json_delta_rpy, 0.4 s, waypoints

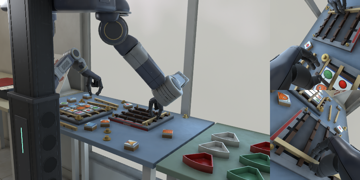R 471 -164 33, -2 1 -100, 2 100 1, 8, tips 15 35 124, 24 58 125, 7 59 125, -11 43 56, -22 42 51. L 365 170 122, 0 0 -100, -87 50 0, 19, tips 14 -29 125, 24 -64 126, 7 -64 126, -10 -41 66, -21 -39 59. Base. Camera -691 -883 491, 78 58 -23, 60 -80 2

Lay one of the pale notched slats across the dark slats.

{"right": {"position": {"x": 0.1, "y": 0.0, "z": 0.0}, "rotation": {"roll": 0.2, "pitch": 0.1, "yaw": 0.0}, "grip": 0.16, "thumb": {"thumb_x": -0.1, "thumb_y": -4.5, "thumb_z": 0.2}, "index": {"index_x": 0.2, "index_y": 3.8, "index_z": 0.3}, "middle": {"middle_x": 0.1, "middle_y": 3.8, "middle_z": 0.4}, "ring": {"ring_x": 0.3, "ring_y": -0.6, "ring_z": 0.1}, "little": {"little_x": 0.4, "little_y": 0.0, "little_z": -0.1}}, "left": {"position": {"x": 28.1, "y": 14.2, "z": -9.4}, "rotation": {"roll": 0.0, "pitch": 0.2, "yaw": 7.7}, "grip": 0.19, "thumb": {"thumb_x": 0.0, "thumb_y": -0.1, "thumb_z": 0.0}, "index": {"index_x": 0.0, "index_y": -0.1, "index_z": 0.0}, "middle": {"middle_x": 0.0, "middle_y": 0.1, "middle_z": 0.0}, "ring": {"ring_x": 0.0, "ring_y": 0.0, "ring_z": 0.2}, "little": {"little_x": 0.3, "little_y": 0.1, "little_z": -0.6}}, "base": {"forward": -0.1, "left": 0.1, "turn_left": 0.0}}
